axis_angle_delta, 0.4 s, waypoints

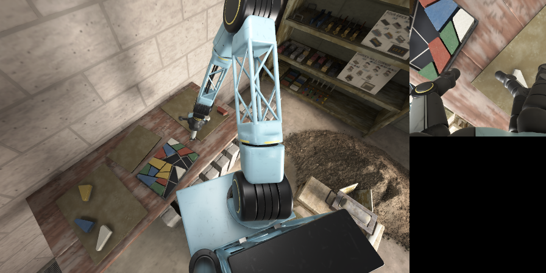R 596 72 110, 16 21 -96, 93 -36 8, 79, tips 0 -52 176, 30 125 157, 0 50 178, -30 123 159. Base. Camera 4 182 1024, 49 -16 -85, -32 -95 0

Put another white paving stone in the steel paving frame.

position: 8.1 -7.5 -0.4; rotation: -0.36 0.13 0.93 25.1; gripper: 7.9; thumb: 0.0 0.0 0.0; index: 0.0 -0.1 0.1; middle: 0.0 0.1 0.0; ring: 0.0 0.1 -0.2
base: 0.0 0.0 0.0
